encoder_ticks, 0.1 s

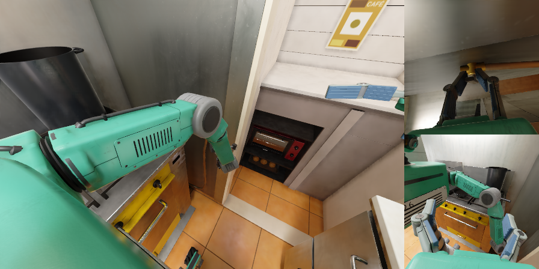R joints 149 17 20 110 55 -79 60, 381 -59 1276, -42 90 -15, 90 40 -16, 116. L joints 87 -12 8 68 57 86 71, 654 289 863, 70 72 -2, 0 -3 -100, 17. Torso joints 372. Base. Head 30 42. Camera 117 41 1382, 64 37 -67, 50 -87 0
3741,2244,2279,3294,2674,1154,2726,116,3037,1909,2137,2822,2696,3026,2857,17,372,0,0,2048,2390,2525

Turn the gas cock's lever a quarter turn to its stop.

3741,2244,2279,3293,2674,1153,2728,116,2991,1897,2107,2767,2684,3060,2799,7,372,0,0,2048,2390,2526
